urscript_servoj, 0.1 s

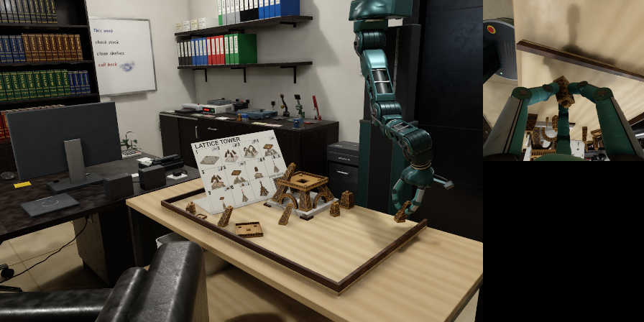R joints -47 35 52 23 -109 67, 370 320 95, 13 -21 -97, 96 -21 17, 19, tips 0 -17 152, 15 8 152, -17 10 152. Torso joints 767. Base. Camera 1535 806 594, -64 -72 -26, -74 68 -4
servoj([-0.8220, 0.6027, 0.9159, 0.3958, -1.9033, 1.1750])
rq_move(221)
set_thumb([0.000, -0.017, 0.152])
set_index([0.015, 0.008, 0.152])
set_middle([-0.017, 0.010, 0.152])
set_torso([0.767])
set_base([0.000, 0.000, 0.0000])

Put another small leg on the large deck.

servoj([-0.8183, 0.5983, 0.9402, 0.4040, -1.9130, 1.1849])
rq_move(247)
set_thumb([0.000, -0.007, 0.147])
set_index([0.002, 0.001, 0.145])
set_middle([-0.003, 0.001, 0.144])
set_base([0.000, 0.000, -0.0002])
